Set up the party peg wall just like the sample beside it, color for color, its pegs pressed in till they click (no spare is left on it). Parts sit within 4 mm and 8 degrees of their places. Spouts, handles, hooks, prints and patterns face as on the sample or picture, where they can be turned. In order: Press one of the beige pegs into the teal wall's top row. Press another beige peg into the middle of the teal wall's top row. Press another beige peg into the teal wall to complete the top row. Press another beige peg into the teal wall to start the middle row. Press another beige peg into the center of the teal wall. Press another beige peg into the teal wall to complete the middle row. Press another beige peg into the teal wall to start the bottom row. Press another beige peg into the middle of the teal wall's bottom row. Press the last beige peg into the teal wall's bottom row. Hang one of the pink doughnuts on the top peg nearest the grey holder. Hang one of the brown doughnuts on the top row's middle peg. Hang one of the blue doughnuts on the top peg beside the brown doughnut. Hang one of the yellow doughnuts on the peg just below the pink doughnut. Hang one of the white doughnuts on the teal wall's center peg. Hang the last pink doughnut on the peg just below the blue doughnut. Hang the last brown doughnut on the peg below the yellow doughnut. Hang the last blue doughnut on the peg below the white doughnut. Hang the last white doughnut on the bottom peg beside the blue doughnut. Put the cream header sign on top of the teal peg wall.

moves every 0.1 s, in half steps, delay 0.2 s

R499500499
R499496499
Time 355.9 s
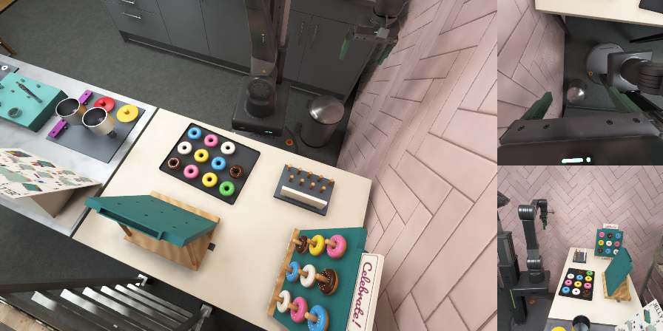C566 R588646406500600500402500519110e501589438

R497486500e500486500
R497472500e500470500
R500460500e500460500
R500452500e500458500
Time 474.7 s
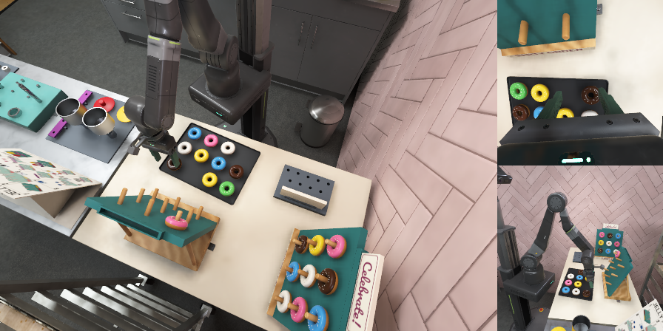C566 R423700342503598481407510535069e453564393

R489540521514500503500
R497526508
R500512503501500501500
hold
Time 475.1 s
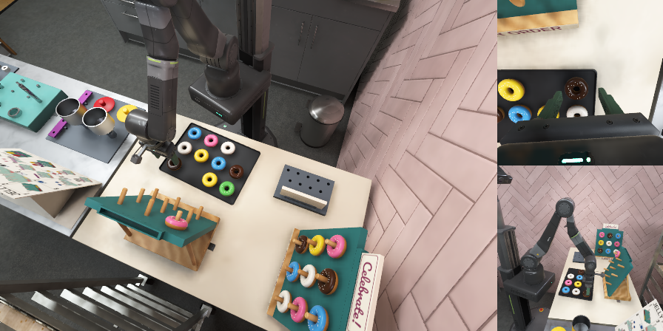C566 R419710349501600499407501537069e449570383

hold
hold
R513500505
R525502507
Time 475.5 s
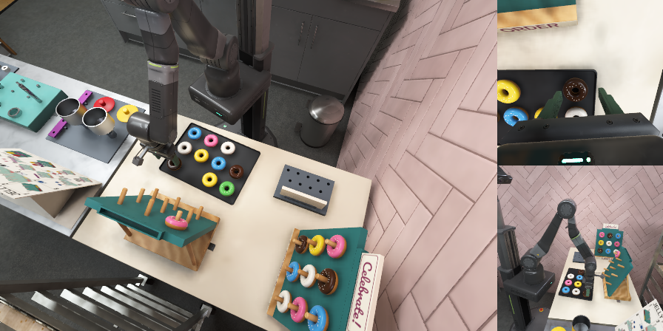C566 R419712349500600500407500537069e448572381

R518512505
R506524503
R501536501
R501540501499500499496
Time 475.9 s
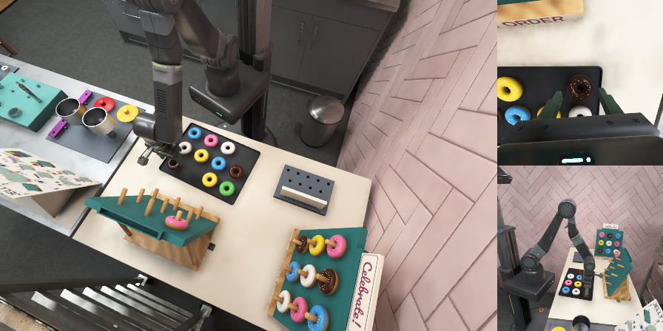C566 R422714350500600500407500537069e450572380

R501528501
R500512503
hold
R500498503500500500496
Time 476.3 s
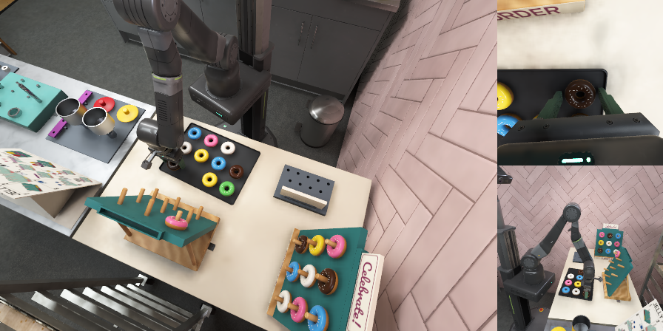C566 R422721350501600500407501537069e448577374

hold
R500498500500500500496
hold
R501500501499500501496
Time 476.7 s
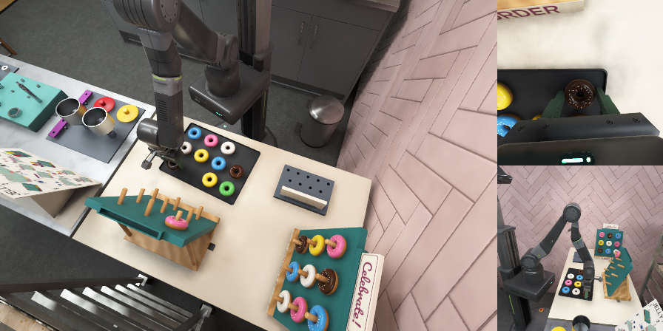C566 R422721350501600500407501537057e447577374

hold
R500500503500500500496
R500500503
R500494503
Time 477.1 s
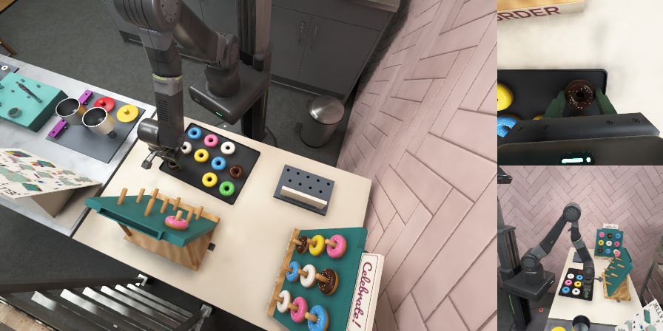C566 R422721350500600499407500537055e448577374

R501466501
R503434497494500500500
R508418482482498498500
R513418467470498497500
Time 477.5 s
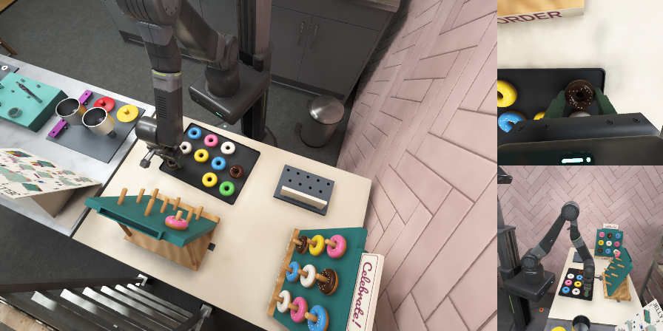C566 R422716349500600499407501537055e449575377

R516428458463498498500
R516438458462498500500
R516444455462500500500
R516444455462500503500
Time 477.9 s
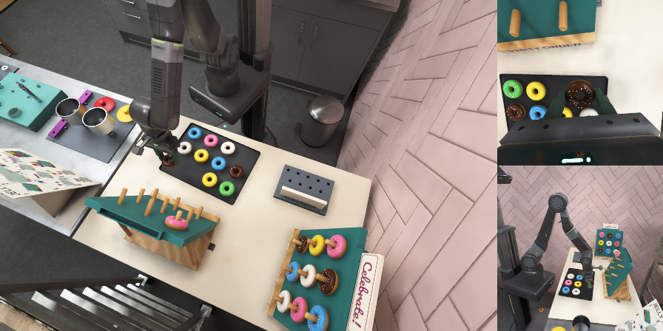C566 R425700342501597476407510535055e454564393

R516444455463500507500
R518444454464502511500
R516444453464504514500
R515444454467504517500
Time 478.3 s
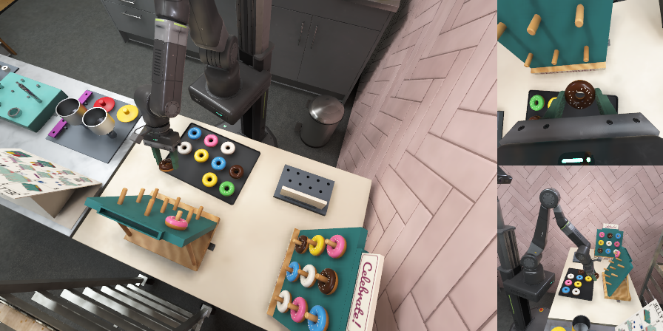C566 R428687331497586449406516531055e458559403

R513444458468502518500
R515444457467502520500
R513442455467504520500
R515440457468504518500
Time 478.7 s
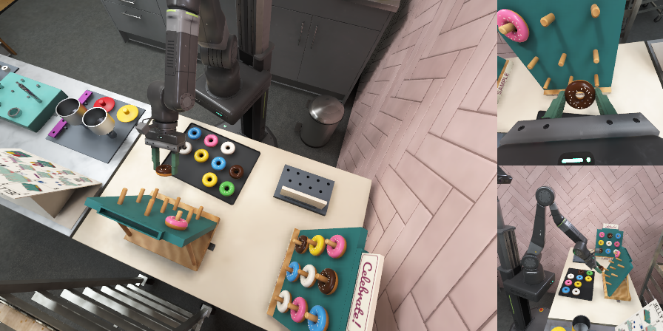C566 R431675321485569430405510530055e463557409

R516438453469506520500
R516438447469508520500
R511446441474508516500
R506458438480508513500
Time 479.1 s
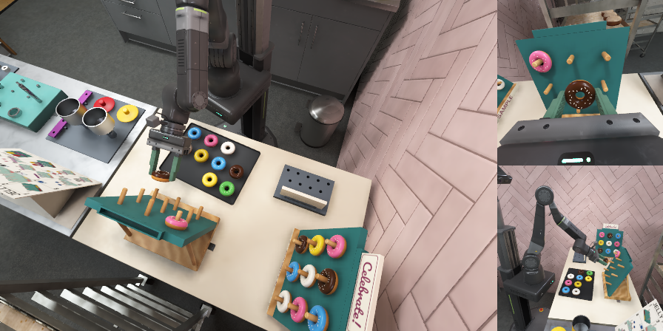C566 R434662310473547416406503533055e467557410

R498480453488506508500
R491498473
R492500488
hold
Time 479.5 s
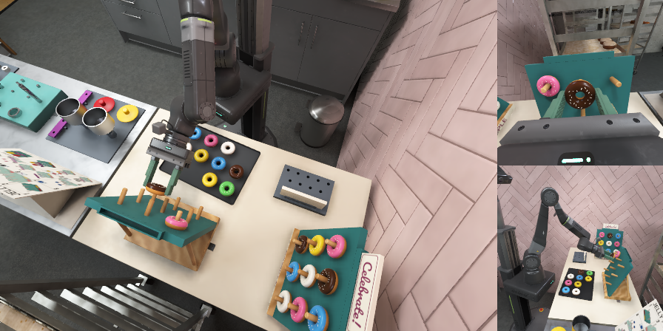C566 R435656299465534413407500537055e469558404

hold
hold
R493504490
R488512475
R485518463499500499500
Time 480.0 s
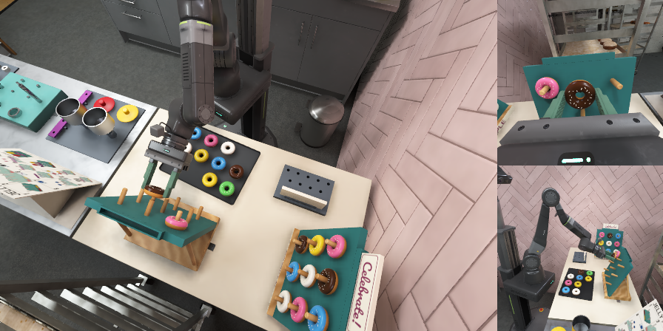C566 R434656298465534413407500537055e468559402

R484518455
R485516463
R488510475499500501514
R495504488
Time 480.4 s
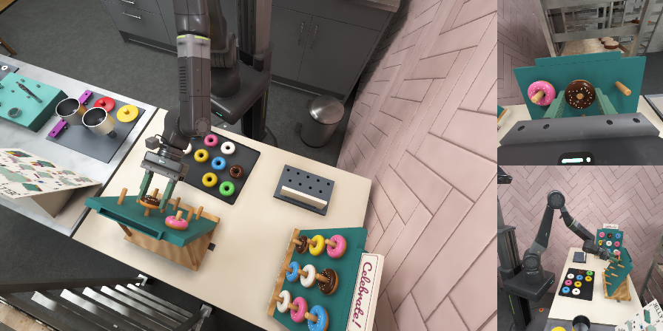C566 R431659290465534413407500537055e467563393

R499500499500500500500
hold
hold
hold
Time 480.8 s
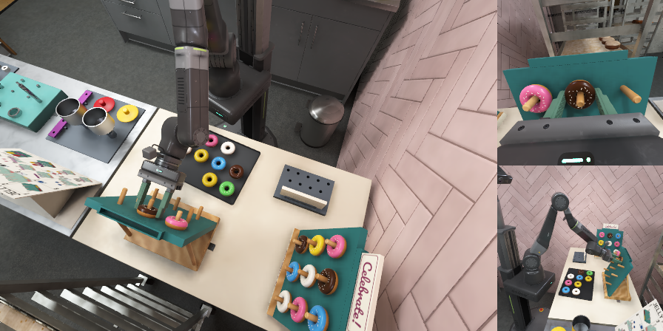C566 R430661286465534413407500537055e466565389

hold
hold
R510488532
R523480563
R532490585506494495500
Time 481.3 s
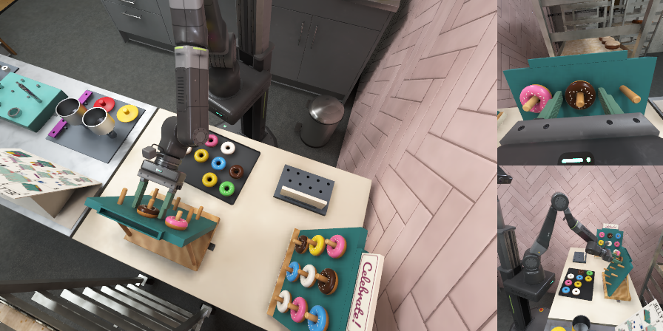C566 R430661286465534413407500537069e466565389

R536516589512488489500
R533542581518486484500
R530560568523486481500
R527562559528486480500
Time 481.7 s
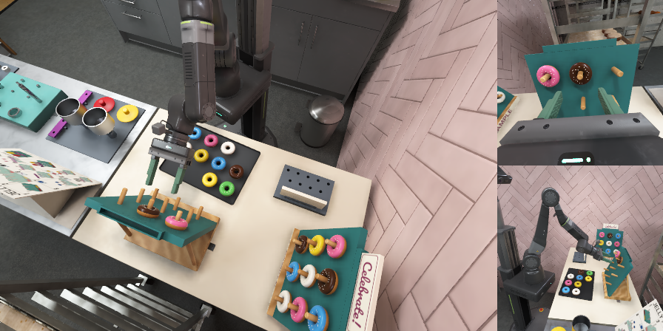C566 R437662304472541413405503532069e468559402

R527558554531490480500
R528552548532494482500
R529548544532494482500
R529544544532496482500
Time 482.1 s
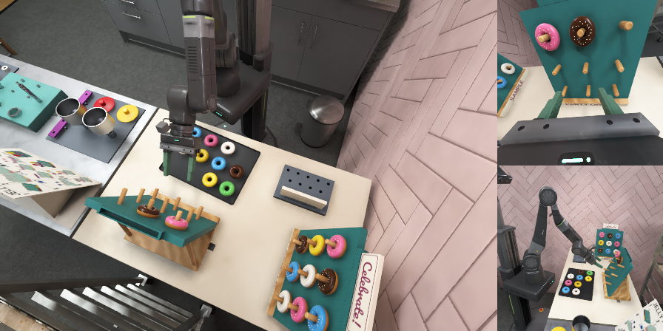C566 R444675317487562422404512525069e468558406

R531540542533496483500
R531538542535496485500
R531538545536498486500
R531538545536500489500
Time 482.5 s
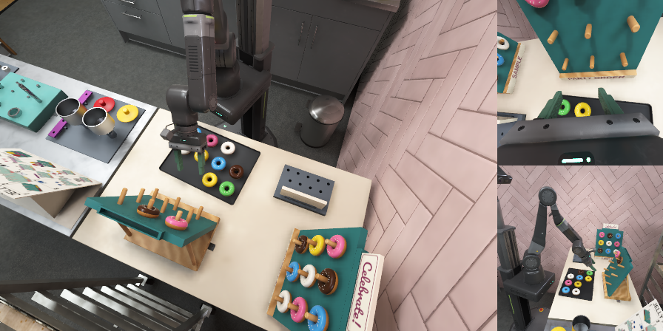C566 R451685326499580440405519526069e468558406

R529538544536500492500
R529538544536500494500
R529540547537502499500
R529544547538502503500
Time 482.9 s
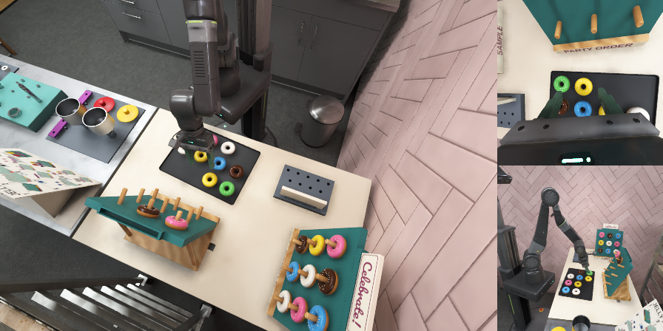C566 R457693336506593464407518531069e470559403

R529546544535502506500
R524550538529502508500
R518552532524502508500
R509542519514502503500
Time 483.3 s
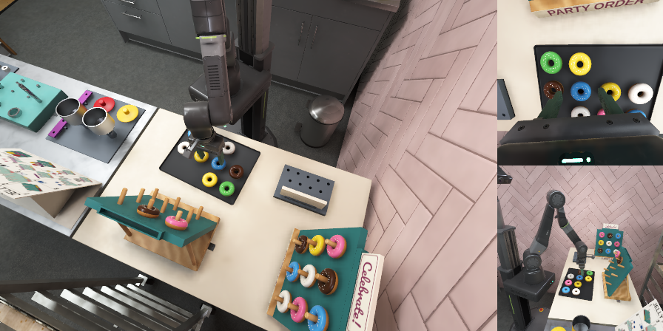C566 R464703345503600491407506536069e474562394

R503528506
R499514501500500500500
hold
hold
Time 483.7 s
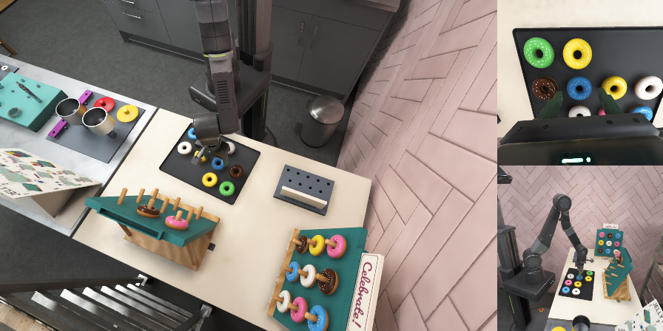C566 R466712349500600500407500538069e477568384

hold
R503514506
R505530506
R504540504
R500542503500500500496
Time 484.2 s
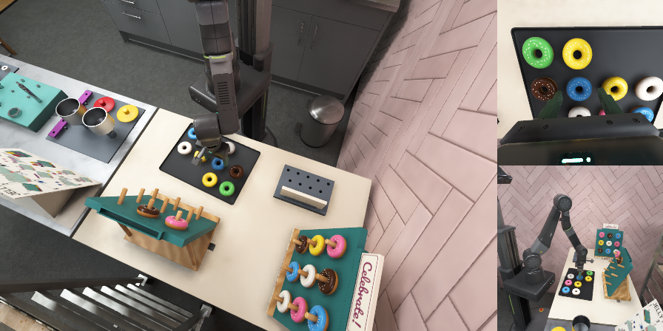C566 R466713349500600500407500537069e478569382

R500528503
R499512501
hold
R499500501500500500496
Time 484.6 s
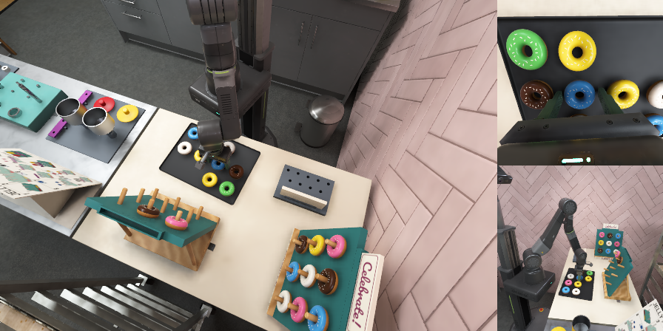C566 R466721349500600500407500537069e479574374

hold
R500498503500500500496
R500498503
R500498503500500500496
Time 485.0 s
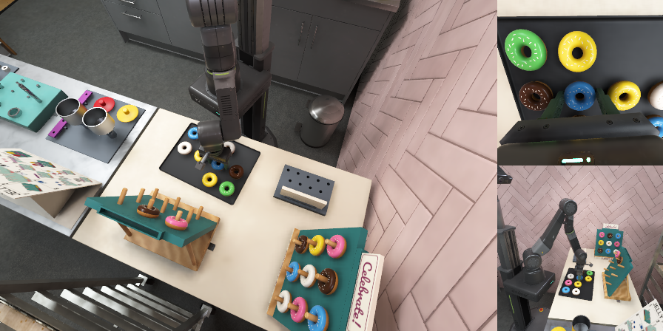C566 R466722349500600500407500537061e479575373

hold
hold
R497464500499500499500
R492430497496498498500
R477416486483498496500
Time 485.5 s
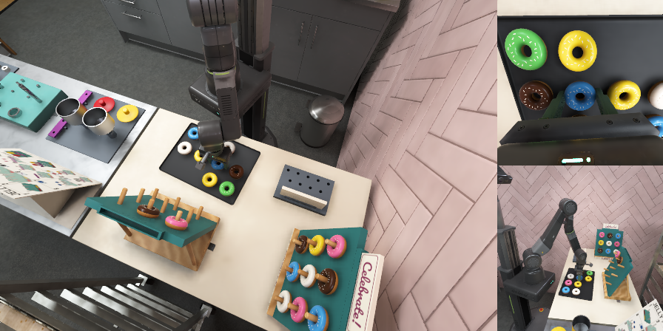C566 R466721349500600500407500537057e479575374

R460416471471498494500
R449424462465498497500
R447436459462498500500
R447444459462500503500
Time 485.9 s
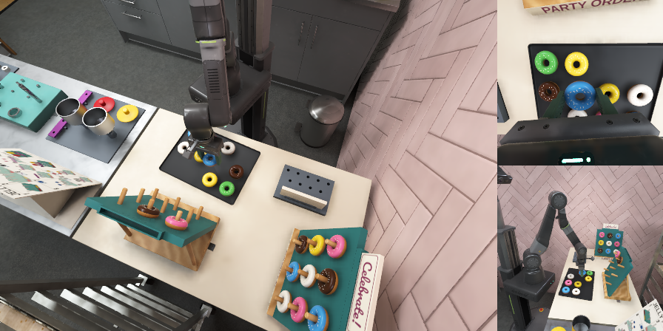C566 R460703344503599484407509535057e473564391

R446446462463500507500
R448446464463500510500
R448446464463502513500
R446446462464502514500
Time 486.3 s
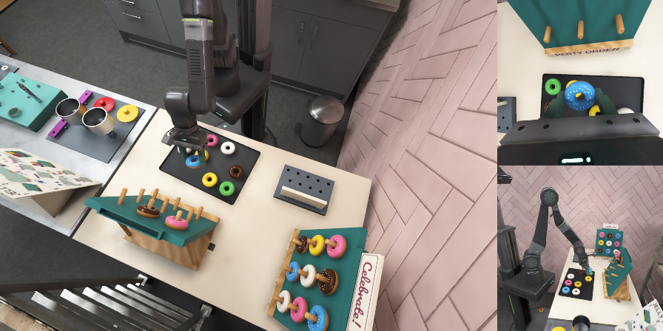C566 R448690336500590457406515531057e468558404

R448444464465502515500
R448444464465504518500
R449444465465504518500
R449442465465506518500
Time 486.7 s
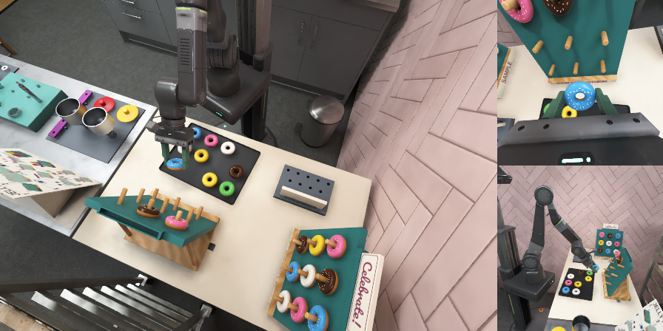C566 R437678327490575434405512529057e466556410

R448440464467506520500
R449438460469508520500
R450440454471510519500
R454450450472512517500
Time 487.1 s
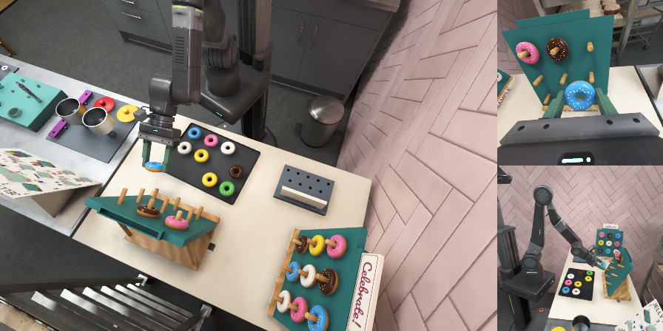C566 R425665319477554419405506530057e465556411

R460464447478510515500
R472482458488506508500
R483498475
R493502490
